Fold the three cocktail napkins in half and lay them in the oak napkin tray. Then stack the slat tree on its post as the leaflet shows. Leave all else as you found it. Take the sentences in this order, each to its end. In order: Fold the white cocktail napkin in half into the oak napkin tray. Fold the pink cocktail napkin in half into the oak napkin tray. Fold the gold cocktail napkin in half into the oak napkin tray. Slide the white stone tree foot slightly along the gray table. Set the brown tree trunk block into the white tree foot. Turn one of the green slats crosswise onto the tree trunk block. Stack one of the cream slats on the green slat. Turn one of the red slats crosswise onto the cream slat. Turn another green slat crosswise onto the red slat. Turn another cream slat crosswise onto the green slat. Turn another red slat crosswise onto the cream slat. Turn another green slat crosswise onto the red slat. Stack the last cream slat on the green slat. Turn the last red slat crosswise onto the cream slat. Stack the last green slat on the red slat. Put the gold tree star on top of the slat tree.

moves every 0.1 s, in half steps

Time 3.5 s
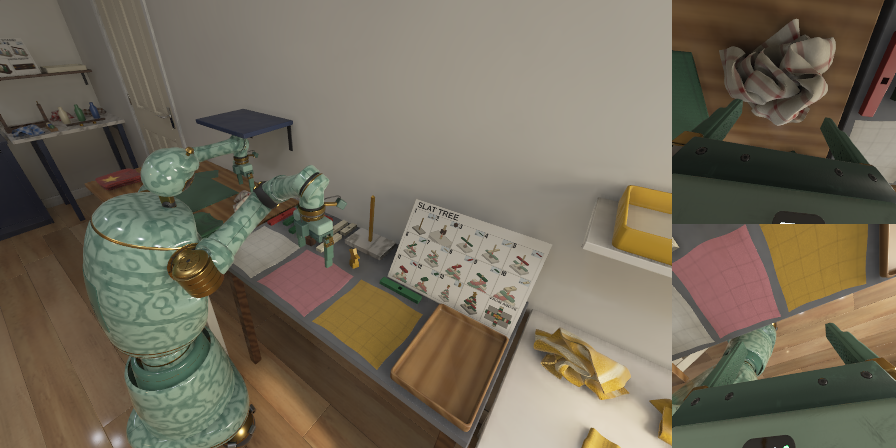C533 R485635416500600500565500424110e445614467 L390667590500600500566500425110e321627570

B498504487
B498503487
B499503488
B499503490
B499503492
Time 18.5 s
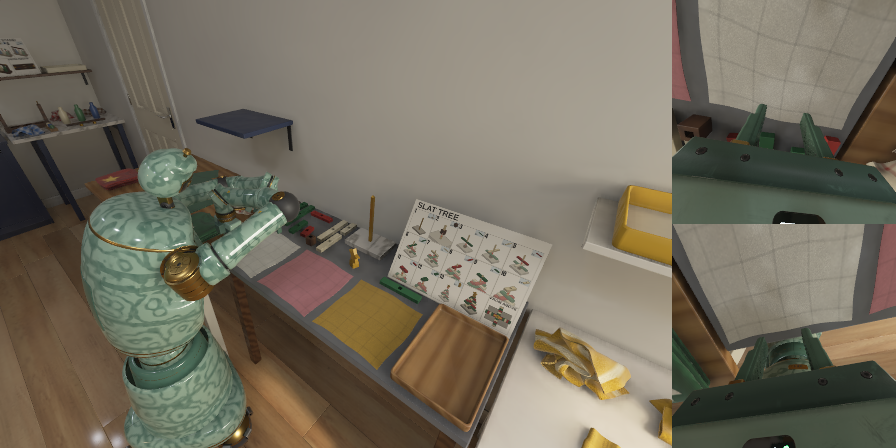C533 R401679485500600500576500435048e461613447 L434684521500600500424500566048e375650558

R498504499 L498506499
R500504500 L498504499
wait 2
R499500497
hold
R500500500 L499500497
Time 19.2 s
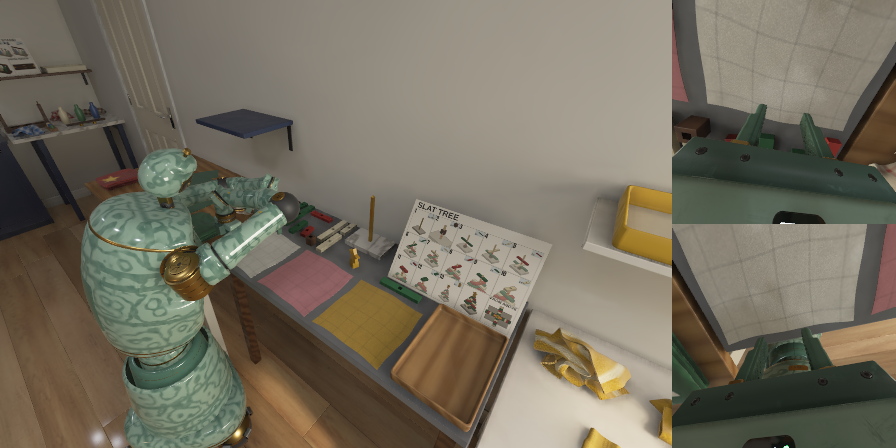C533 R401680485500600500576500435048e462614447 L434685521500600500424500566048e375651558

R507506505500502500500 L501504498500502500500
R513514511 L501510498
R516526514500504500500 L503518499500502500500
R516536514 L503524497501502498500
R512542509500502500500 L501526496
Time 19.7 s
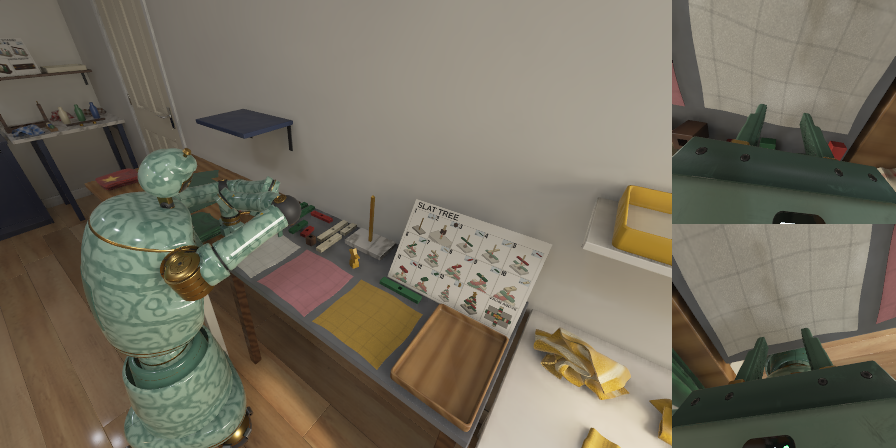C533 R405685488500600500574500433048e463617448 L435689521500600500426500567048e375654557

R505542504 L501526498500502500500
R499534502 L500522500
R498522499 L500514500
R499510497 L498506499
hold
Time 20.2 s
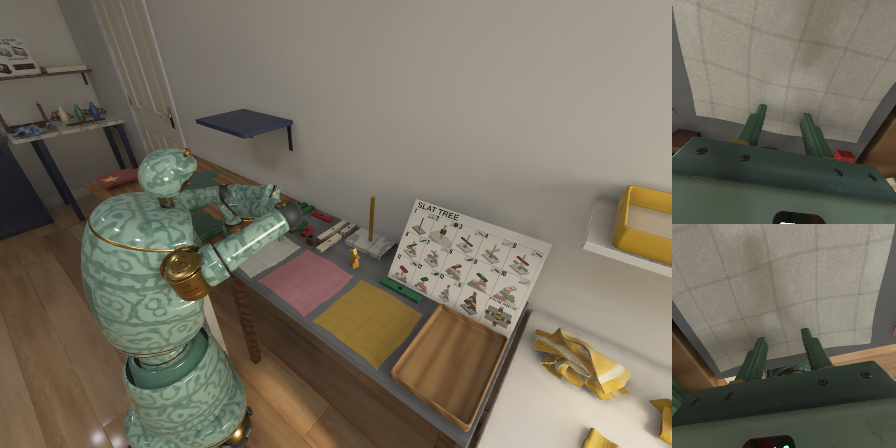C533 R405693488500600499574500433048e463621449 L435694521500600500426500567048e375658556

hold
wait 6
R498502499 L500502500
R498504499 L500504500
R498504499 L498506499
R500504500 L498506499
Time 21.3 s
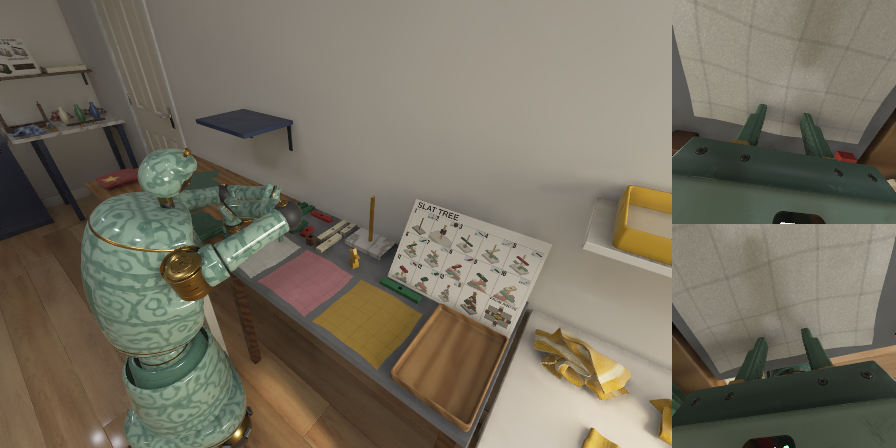C533 R405694488500600500574500433048e463622449 L435695521500600500426500567048e374659556

R500504500 L498504499
R500504500 L501504498
R498504499 L501506498
R499504497
R501504498
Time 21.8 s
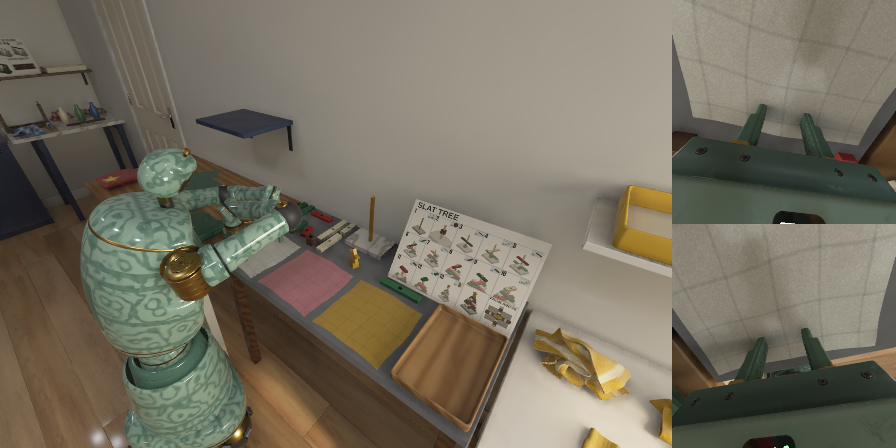C533 R405695488500600500574500433048e463623449 L435696521500600500426500567048e374659556

R500504500
R500506500
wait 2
L498504499
hold
R500504500
L499506497
hold
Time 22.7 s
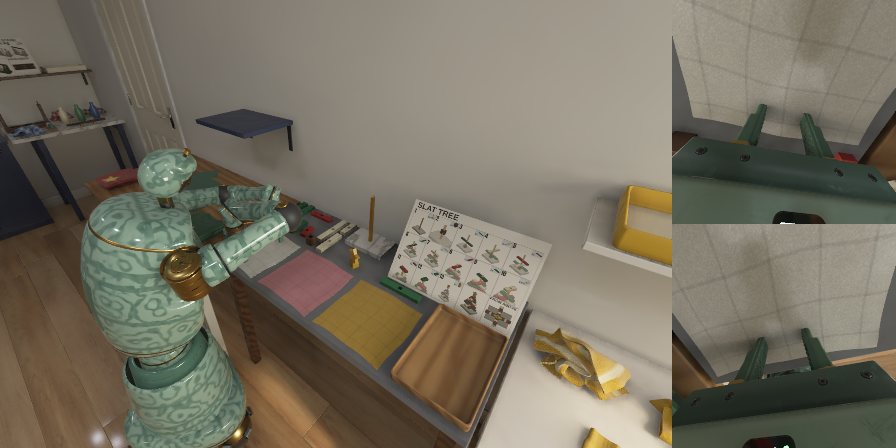C533 R405696488500600500574500433048e463623450 L435696521500600500426500567048e374659556

hold
R501504498500500500494 L501506498500500500494
hold
L498504499
hold
R500506500500500500495 L498506499499500502495
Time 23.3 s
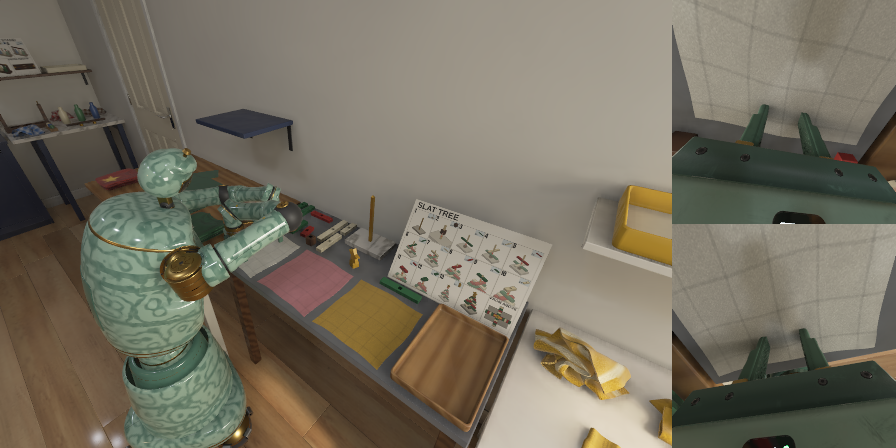C533 R405696488500600500574500433042e463623449 L435696521501600500426500567042e374659556

R500504500
hold
hold
R500504500500500500495 L500504500500500500495
hold
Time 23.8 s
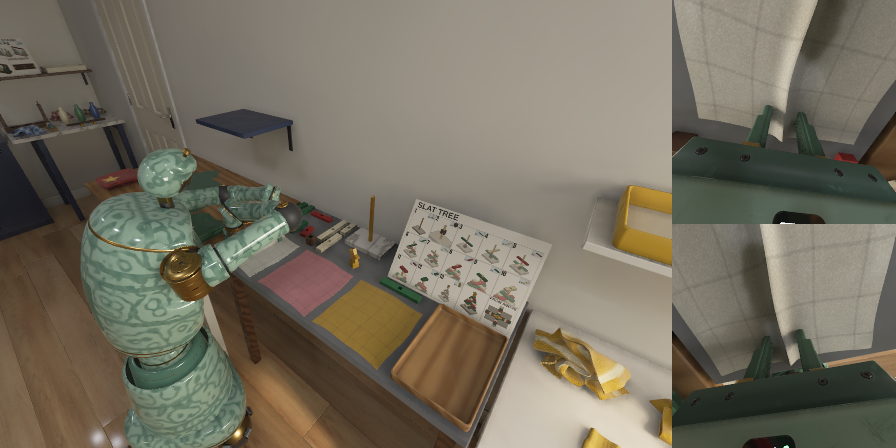C533 R405696488500600500574500433033e463623449 L435696521501600500426500567033e374659556

L498506499
hold
R500504500500500500495 L498506499499500502495
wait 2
R500506500
R500506500500500500495 L500506500500500500495
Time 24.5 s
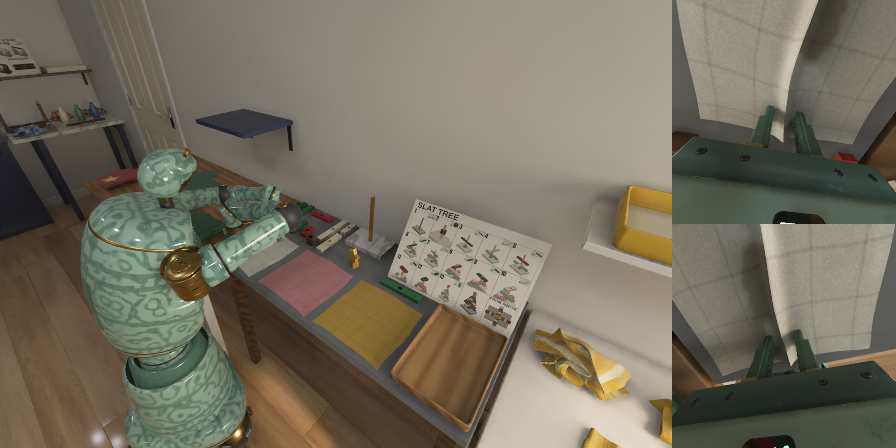C533 R405696488500600500574500433029e463623449 L435696521500600500426500567028e374659556

R500504500
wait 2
R500504500500500500494 L500504500500500500495
hold
L498506499
hold
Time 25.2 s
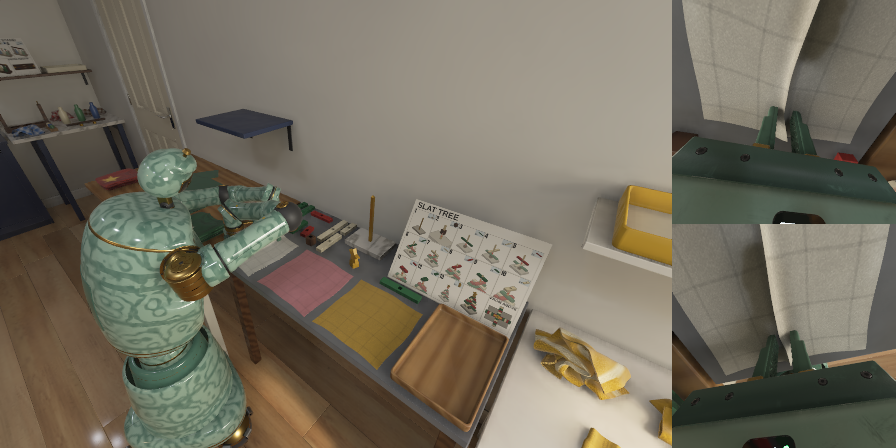C533 R405696488500600500574500433018e463623450 L435696521501600500426500567019e374659556

R500506500500500500496 L500506500499500502495
hold
R501504498
hold
R500504500500500500495 L498506499500500500495
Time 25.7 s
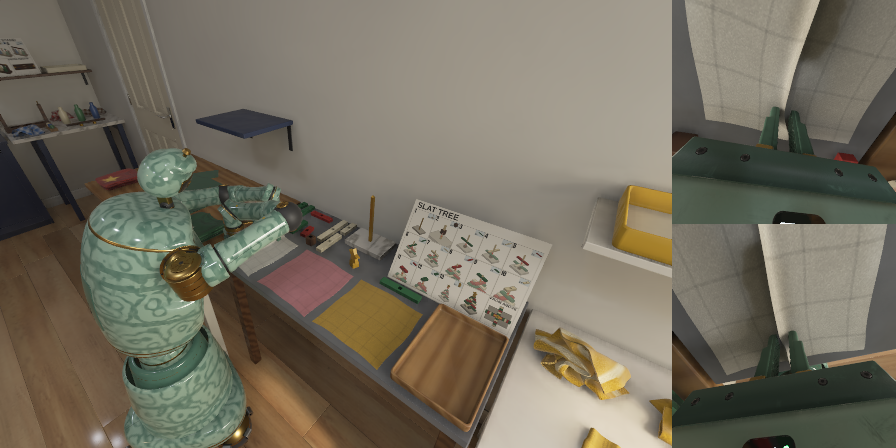C533 R405696488500600500574500433010e463623449 L435696521500600500426500567009e374659556

hold
R500506500
hold
R500504500500500500497 L500504500499500502497
L500506500
R500504500500500500504 L500506500500500500504
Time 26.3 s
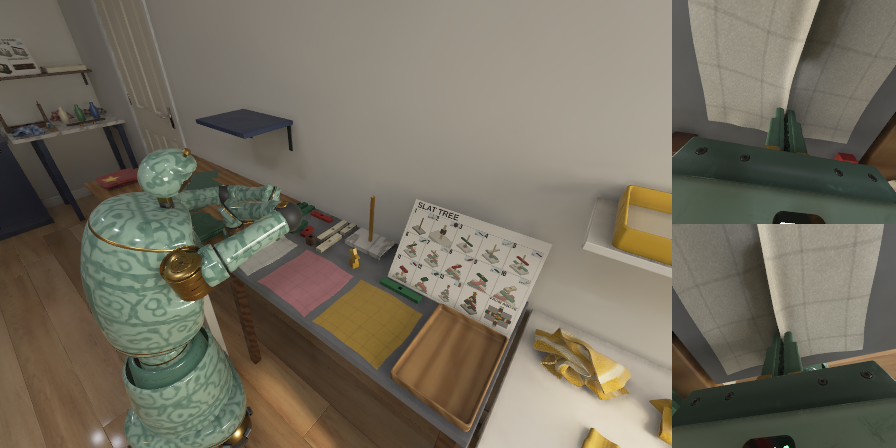C533 R405696488500600500574500433004e463623449 L435695521500600500426500567003e374659556

hold
R500504500500500500495 L499506502500500500495
hold
hold
R500506500 L500504500
hold
R500504500 L500506500
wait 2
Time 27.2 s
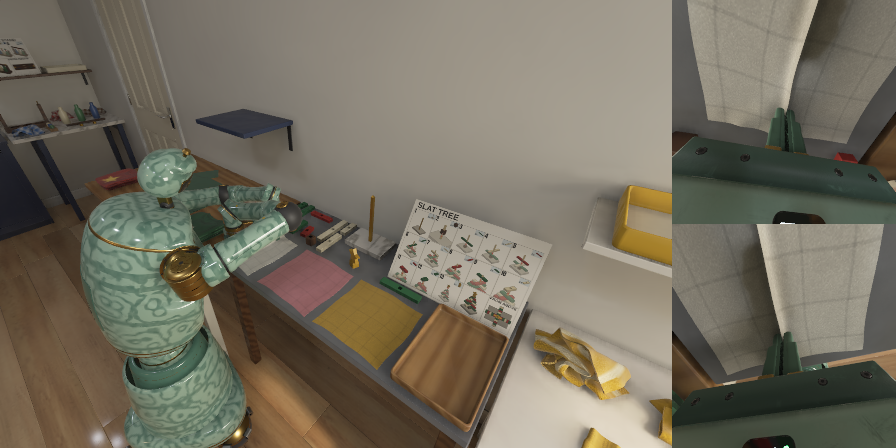C533 R405696488500600500574500433002e463623449 L435696521500600500426500567002e374659556

R500496500 L500496500
R500484500 L500486500
R501468498 L498470499
R499458497 L498458499
R498454499 L500454500
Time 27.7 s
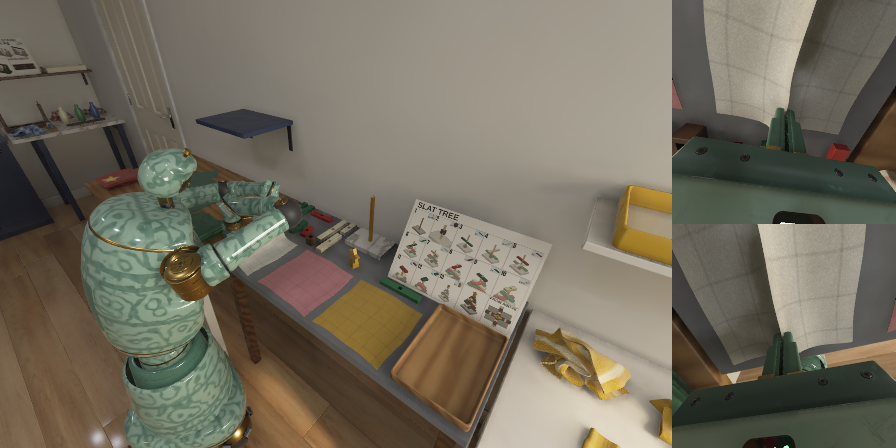C533 R405689488500600500574500433002e463619448 L435689521500600500426500567002e375654557

R500454500 L500454500
R500456500 L498454499
R498456499 L498454499
R498456499 L500454500
R500454500 L500454500
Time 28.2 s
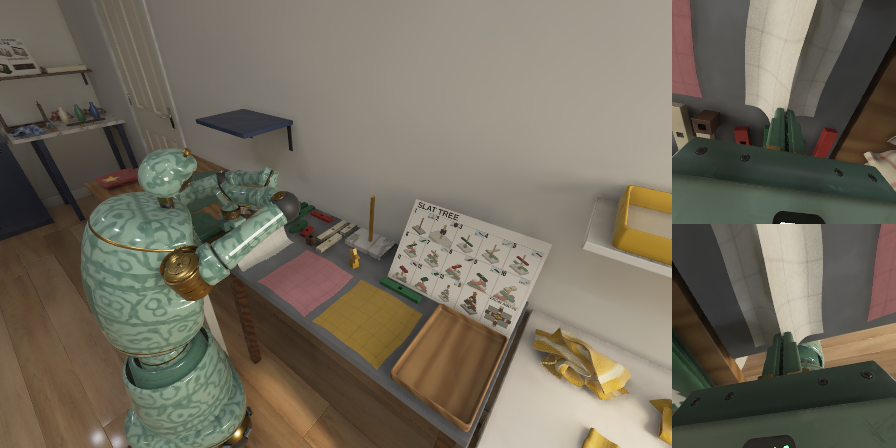C533 R405677488500600500574500433002e462612446 L435677521500600500426500567002e376644558

R501454498 L501454498
R498454499 L501454498
R501456498 L501454498
R503456497 L501456496
R507458494 L507458494
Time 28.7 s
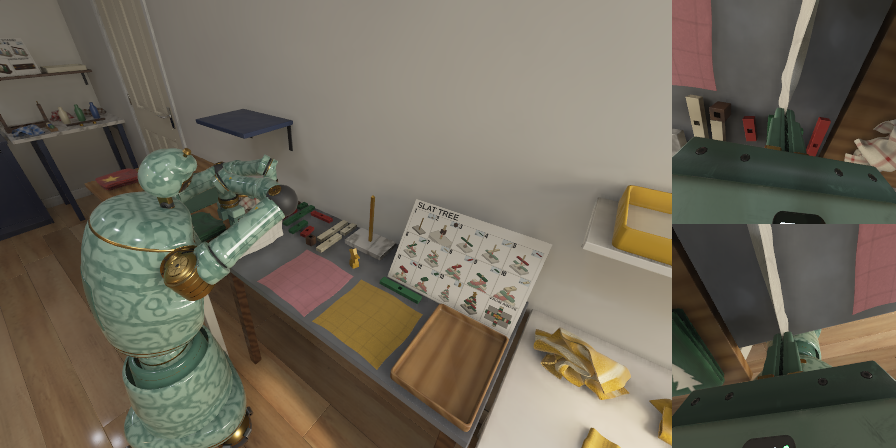C533 R406665488500600500574500433002e461605443 L435665521500600500426500567002e377633558

R507462492 L509462493
R507472494 L507472494
R504480495 L504480495
hold
hold
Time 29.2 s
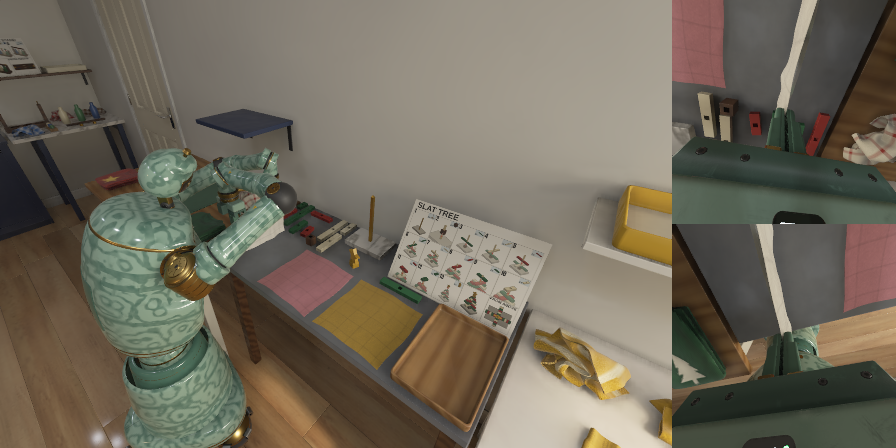C533 R407660487500600500574500433002e461602440 L437660519500600500426500567002e378627556

hold
hold
L498498499
hold
hold
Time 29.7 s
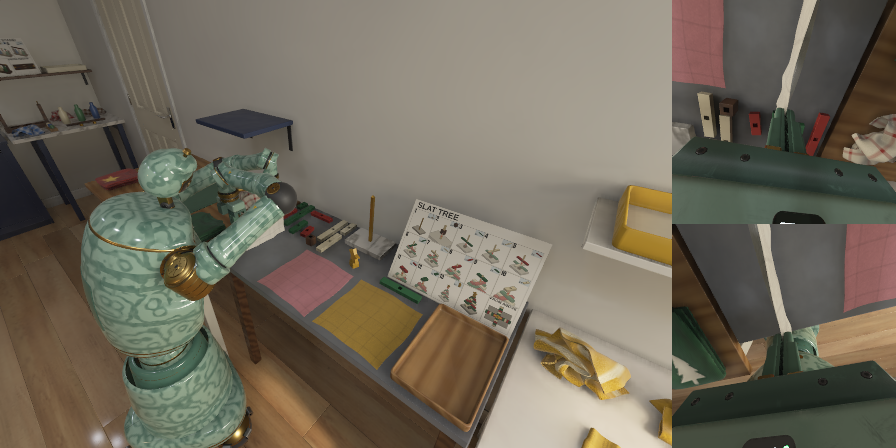C533 R407660487500600500574500433002e461602440 L437660520500600500426500567002e378627556

hold
hold
hold
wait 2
B500499500
B501494500
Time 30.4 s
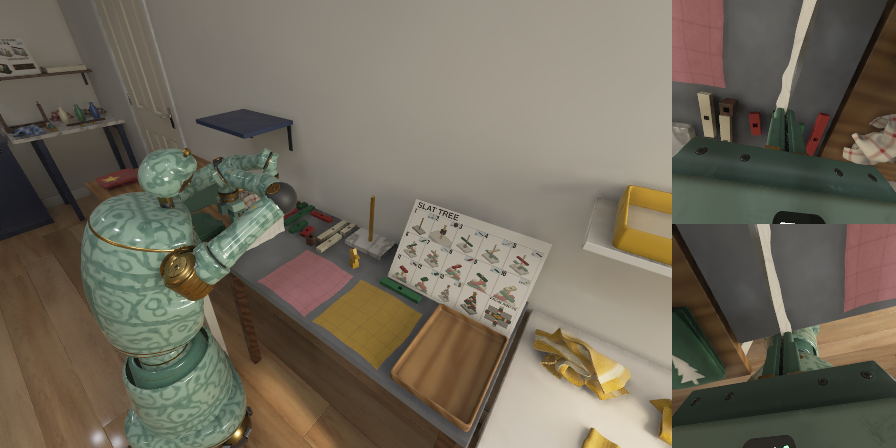C533 R407660487500600500574500433002e461602440 L437660520500600500426500567002e378627556

B503488500
R501498496 B504482500
B505476500
B507469500
B509463500
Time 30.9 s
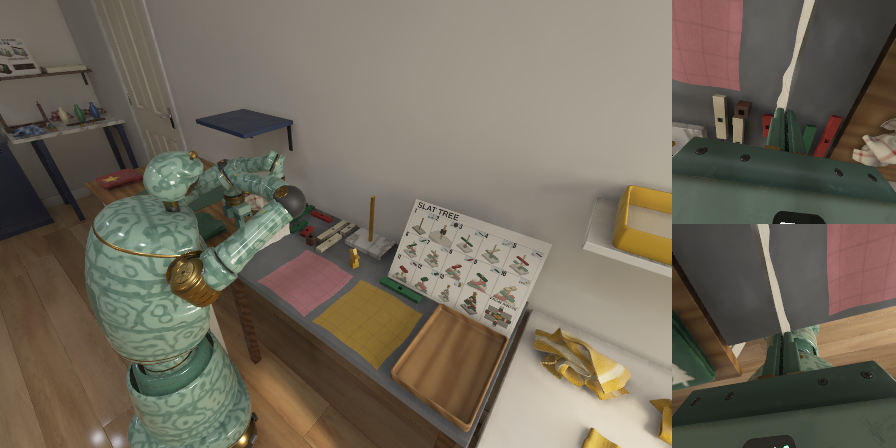C533 R415660480500600500574500433002e470602432 L445660513500600500426500567002e387627549

B510458500
B510453499
B511448499
B513443500
B514439500
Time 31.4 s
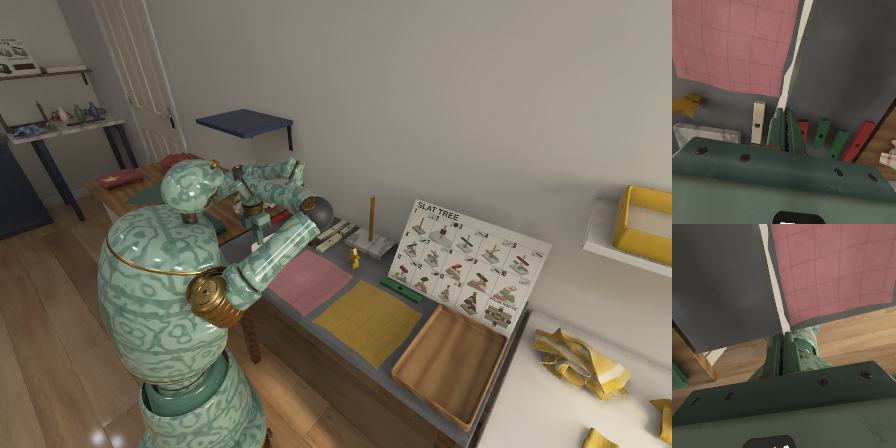C533 R436660463500600500574500433002e490602416 L466660495500600500426500568002e407627532

B514435499
B515433499
B516431500
B516428500
B516427500
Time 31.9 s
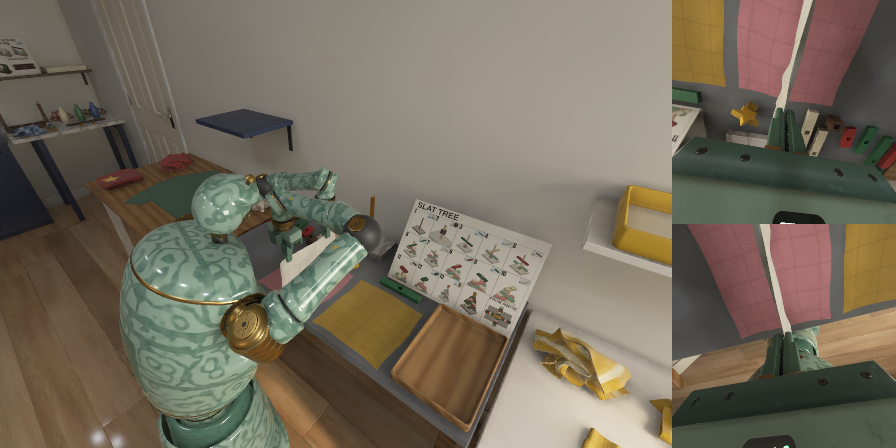C533 R464660440500600500574500432002e519602392 L494660472500600500426500568002e436627508

B516426499
B517426499
B517427500
B516428500
B515429499
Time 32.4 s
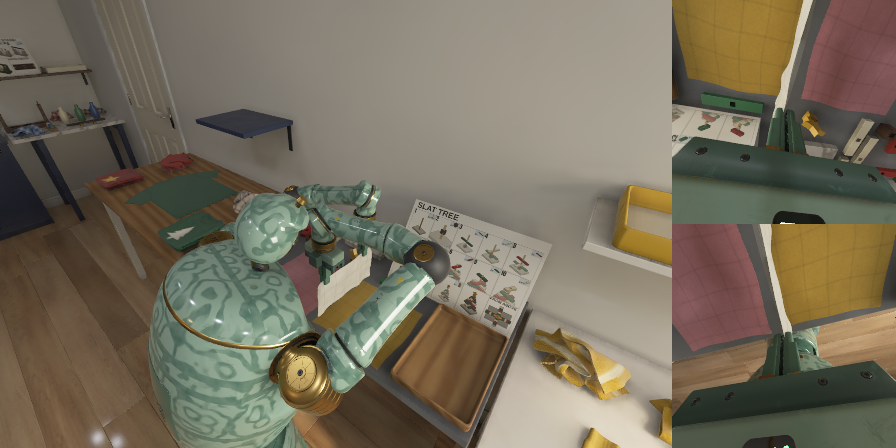C533 R495660414500600500574500432002e549602366 L525660447500600500426500568002e467627483

B515431499
B515434499
B514438500
B513442500
B512445500
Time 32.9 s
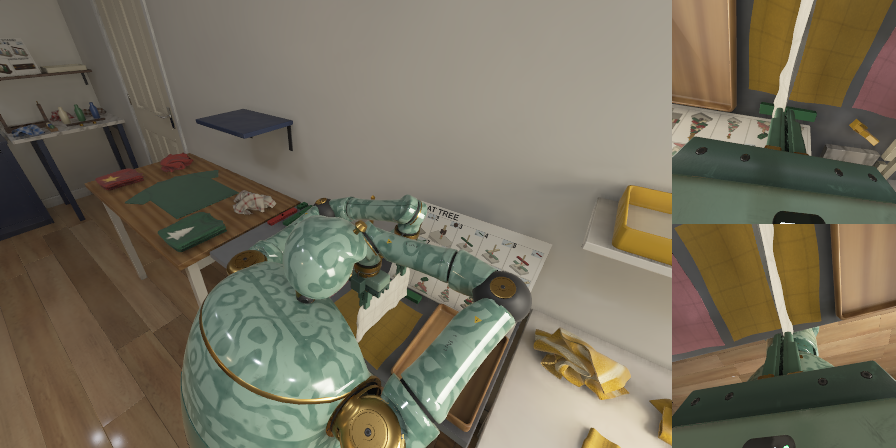C533 R522660391500600500573500432002e576602344 L552660424500600500427500568002e494627460

B511449499
B510455499
B509461500
B508466500
B507472500
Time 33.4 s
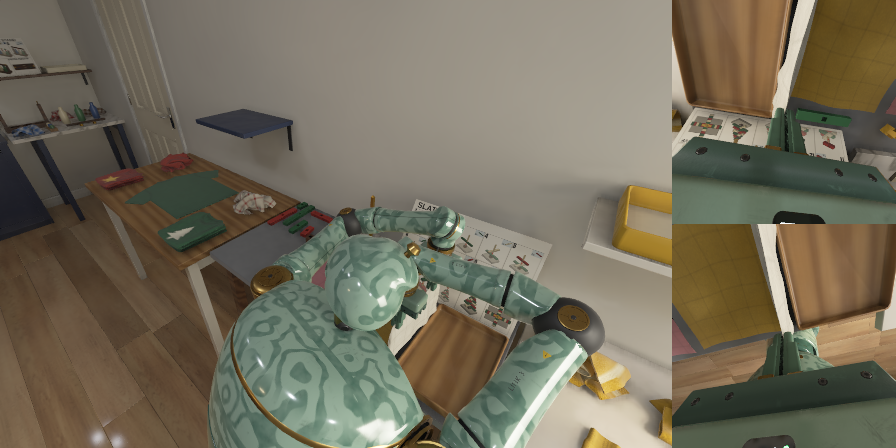C533 R540660376500600500573500432002e594602328 L570660409500600500427500568002e512627445

B505478500
B503485500
B502491500
hold
hold
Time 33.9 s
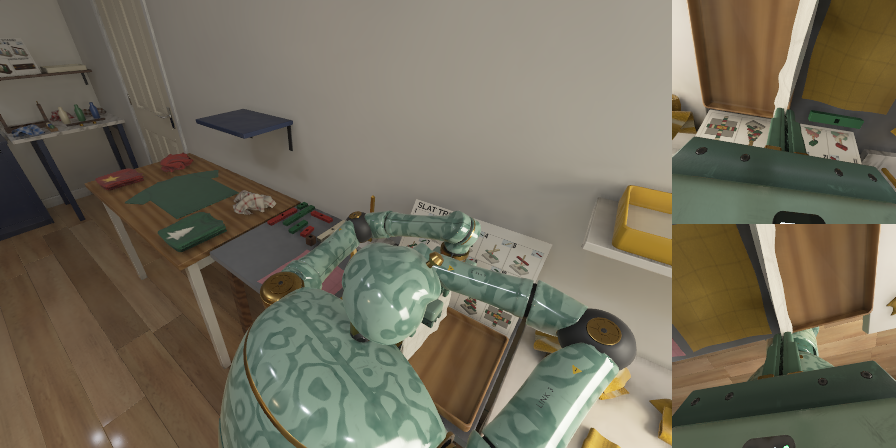C533 R546660371500600500573500432002e600602324 L576660404500600500427500568002e517627440

hold
hold
hold
hold
hold
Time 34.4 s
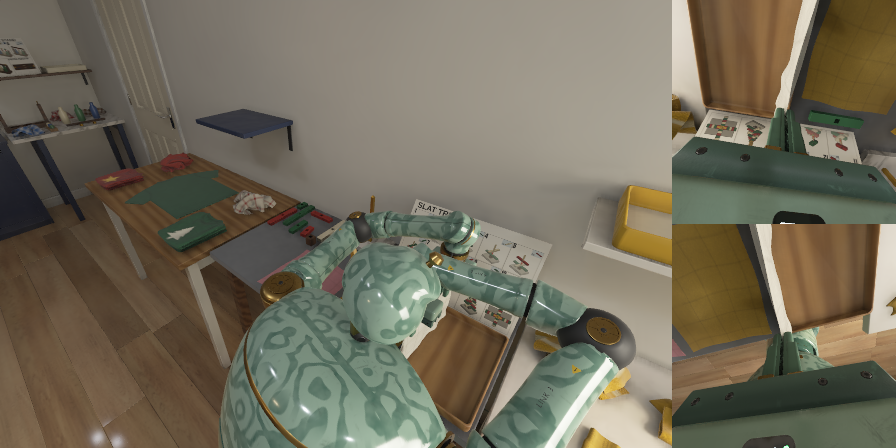C533 R546660371500600500573500432002e600602324 L576660404500600500427500568002e517627441

hold
hold
hold
hold
hold
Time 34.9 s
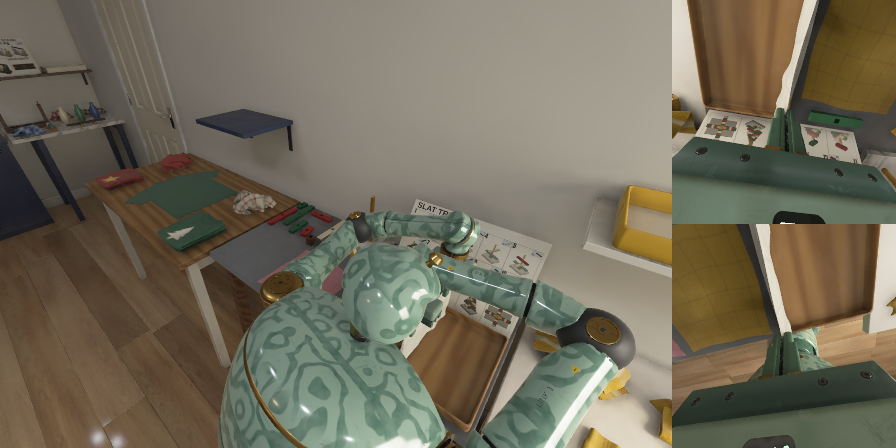C533 R546660371500600500573500432002e600602324 L576660404500600500427500568002e517627441

hold
hold
hold
hold
hold
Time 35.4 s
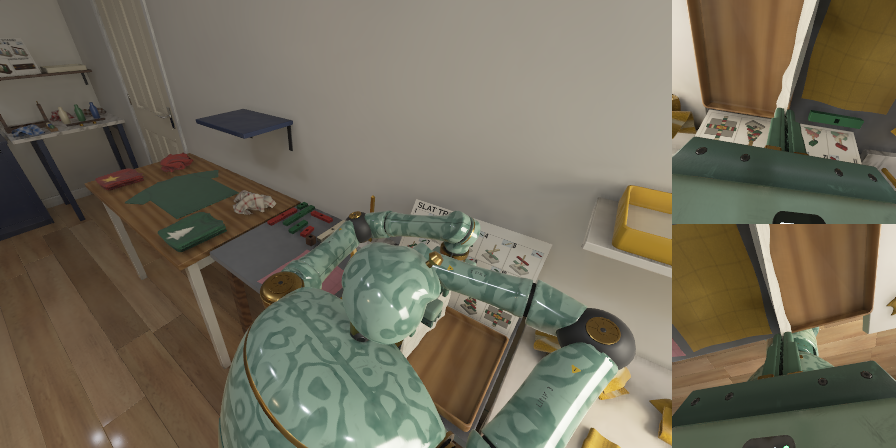C533 R546660371500600500573500432002e600602324 L576660404500600500427500568002e517627441

hold
R503508503500498500500 L503508503500498500500
R511520506500496500500 L508520507500496500500
R519534507500494500500 L513534511500494500500
R524540505500494500500 L517542511500494500500
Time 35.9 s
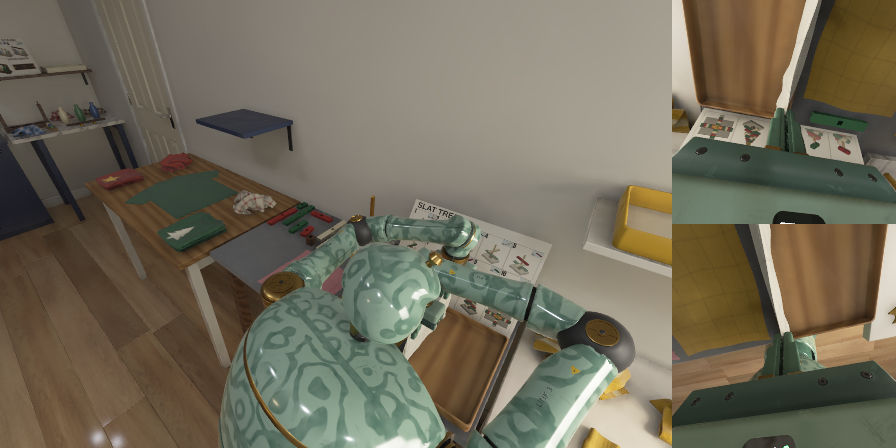C533 R549665373500600500576500435002e601604324 L578665406500600500425500566002e518631441

R525538496502496501500 L516540502502496501500
R522532487503500503500 L516534491503498503500
R520526480505500504500 L519526484505500504500
R522522481506500507500 L522520481506500507500
R522518481505500508500 L523518479508500507500
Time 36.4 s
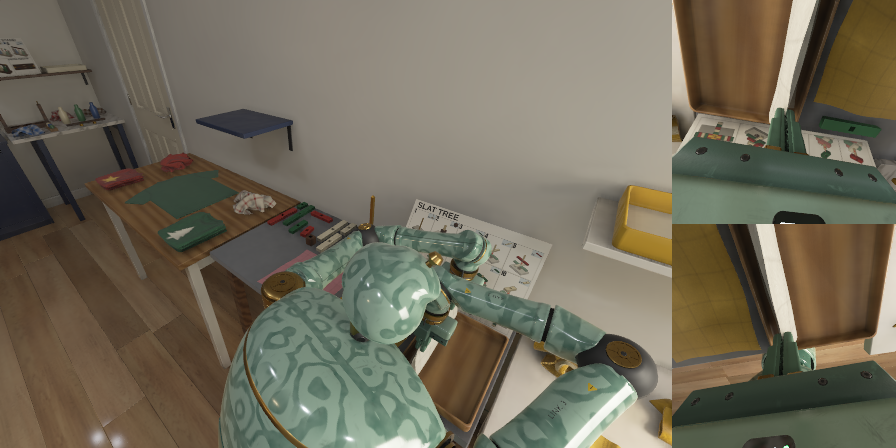C533 R555673369496600504576506435002e607611318 L583673403495600504424494565002e523635436

R523518479507500509500 L524518477508500507500
R522518481508500507500 L523518479506500507500
R520520482506500507500 L520518480506500507500
R519520484505500508500 L517520483508500507500
R517522483507500509500 L517522483508500507500
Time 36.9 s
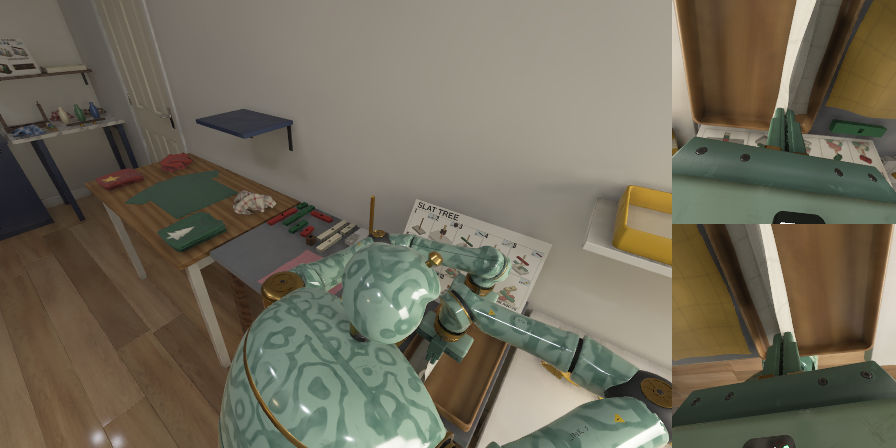C533 R561679364488599510575515436002e615617307 L589679398488599510425484564002e532635427

R517522483507500509500 L519522484508500507500
R517522483508500507500 L517522483508500507500
R519520484506500507500 L517520483506500507500
R519520484506500507500 L517520483504500506500
R516518485 L518518485505500504500
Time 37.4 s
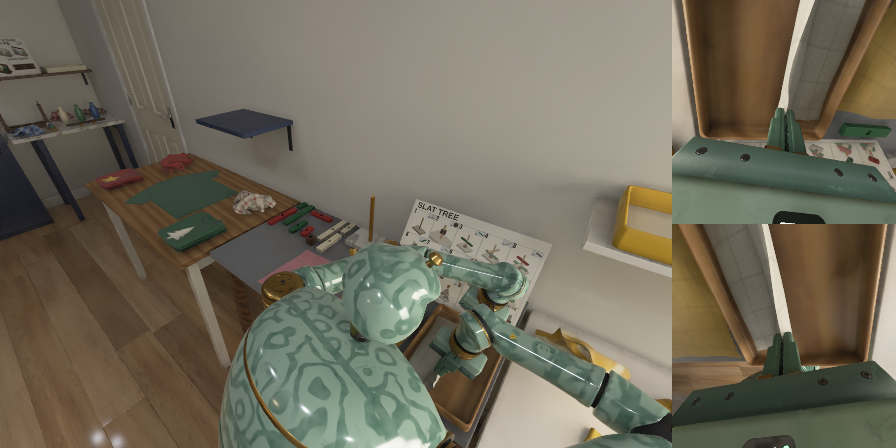C533 R566685360481597516574524437002e619625295 L594685394481597515426476563002e538637417

R516516485503500503500 L516516485
R516514487 L514514484502502501500
R514516486501500503500 L516514487501500503500
R514516486 L516514487
R516514485502500501500 L514514486502500501500
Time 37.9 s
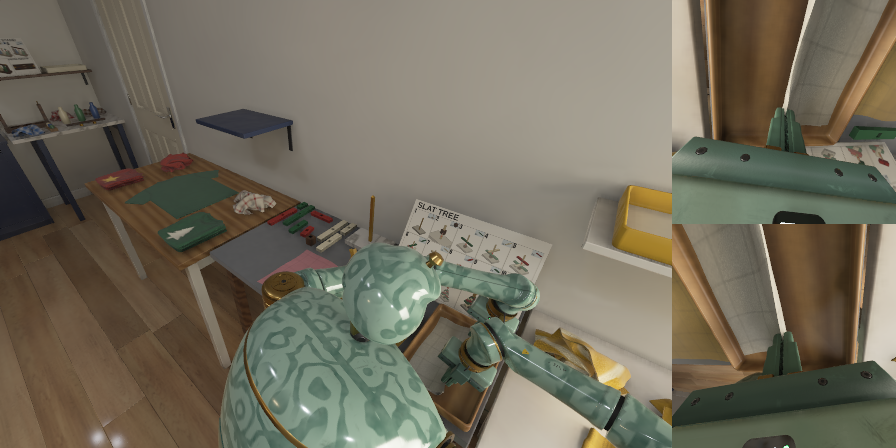C533 R570689356480596517574526438002e620629288 L598689390479596517426473562002e542640408

R516512487502500501500 L514512486
R513512488 L514512486
R510510491 L511510489
R507506494 L507506494
L503502497502500501500
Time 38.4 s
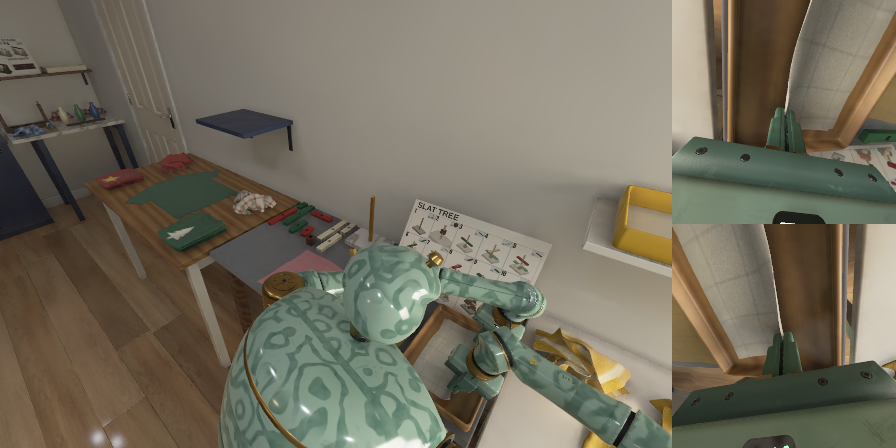C533 R573692354479596517573527438002e621631283 L601692388479596517427473562002e544642402

hold
L498498499
R498498499502500501500
hold
hold
